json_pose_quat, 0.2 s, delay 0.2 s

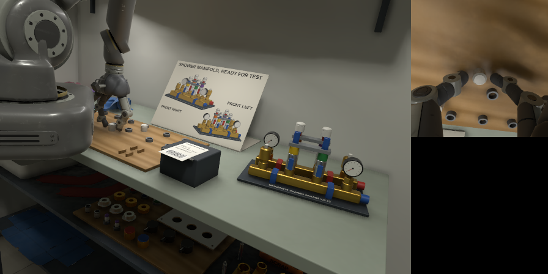R 223 461 39, -2 2 -100, -73 68 3, 37, tips 0 -32 176, 30 125 156, 0 29 178, -30 122 159. Camera 172 -561 330, 36 88 -30, 93 -34 12
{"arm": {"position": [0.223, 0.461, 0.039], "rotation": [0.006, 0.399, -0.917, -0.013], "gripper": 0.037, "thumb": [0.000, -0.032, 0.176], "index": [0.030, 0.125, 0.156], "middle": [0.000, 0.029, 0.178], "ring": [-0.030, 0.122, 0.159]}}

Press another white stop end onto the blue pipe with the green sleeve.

{"arm": {"position": [0.223, 0.461, 0.034], "rotation": [0.005, 0.399, -0.917, -0.014], "gripper": 0.015, "thumb": [0.000, -0.022, 0.176], "index": [0.030, 0.125, 0.157], "middle": [0.000, 0.019, 0.178], "ring": [-0.030, 0.125, 0.157]}}
